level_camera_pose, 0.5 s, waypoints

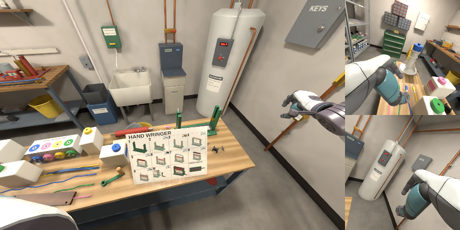R 556 373 429, 19 88 43, 36 -47 81, 23, tips 22 28 153, 22 89 155, 9 54 92. L -870 532 68, -29 67 68, 91 -1 40, 32, tips 21 -22 153, 22 -94 155, 9 -55 93. Base. Camera 728, 0 69 72, 100 0 0
R639593357519588543536453581023t500500500i500500500m500500500 L283633267471567568591499540032t500500500i500500500m500500500 B500500500

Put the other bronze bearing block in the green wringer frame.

R639593357518589543537454580024m500501500 L275662263465567565588499548032 B499500500
